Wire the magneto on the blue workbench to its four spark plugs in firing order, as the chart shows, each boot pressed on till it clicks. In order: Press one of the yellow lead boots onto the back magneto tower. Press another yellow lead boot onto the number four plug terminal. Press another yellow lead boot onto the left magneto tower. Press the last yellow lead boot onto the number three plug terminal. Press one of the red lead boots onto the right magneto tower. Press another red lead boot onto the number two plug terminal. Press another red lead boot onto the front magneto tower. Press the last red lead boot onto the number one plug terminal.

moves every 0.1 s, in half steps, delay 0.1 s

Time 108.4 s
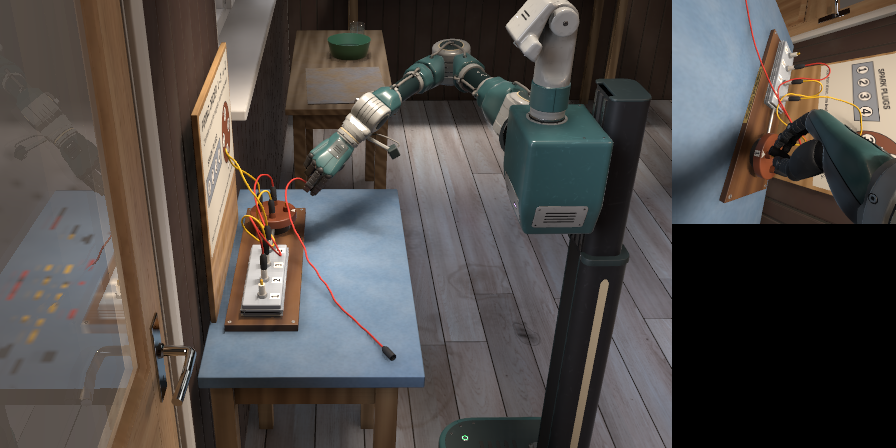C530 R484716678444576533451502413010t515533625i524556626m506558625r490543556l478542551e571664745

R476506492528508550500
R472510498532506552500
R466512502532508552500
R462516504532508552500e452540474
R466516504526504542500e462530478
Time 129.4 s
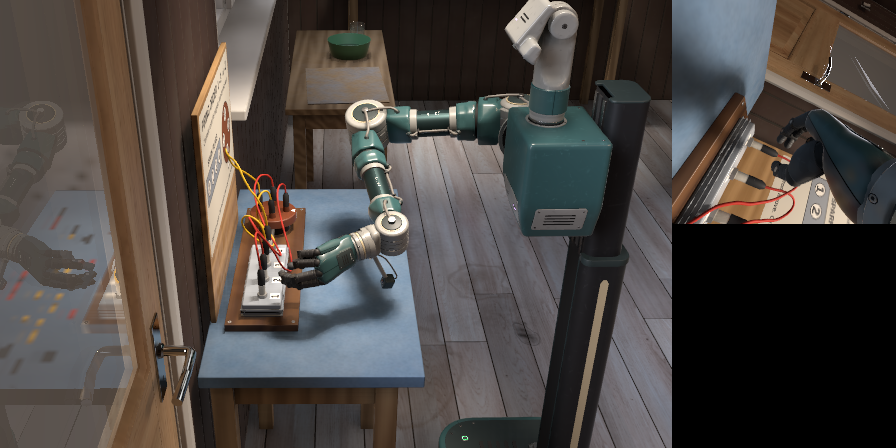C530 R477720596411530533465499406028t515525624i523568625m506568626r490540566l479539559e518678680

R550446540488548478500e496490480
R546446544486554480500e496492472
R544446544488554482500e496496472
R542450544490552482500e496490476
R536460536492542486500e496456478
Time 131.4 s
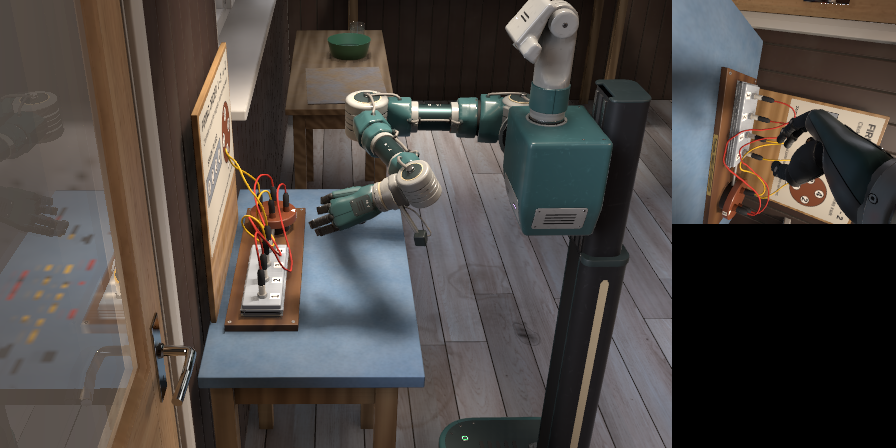C530 R493704611450554567420500440028t515525624i523568625m506568626r490540566l479539559e517670672

hold
hold
hold
hold
hold
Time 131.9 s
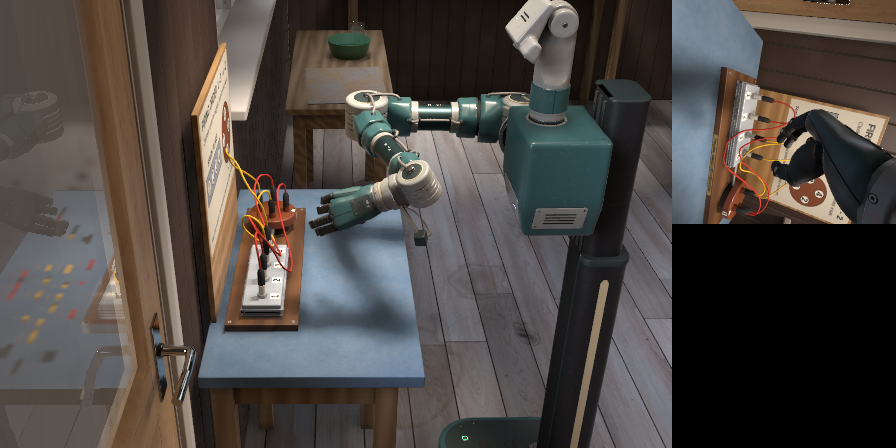C530 R493704611450554567420500440028t515525624i523568625m506568626r490540566l479539559e517670672

done
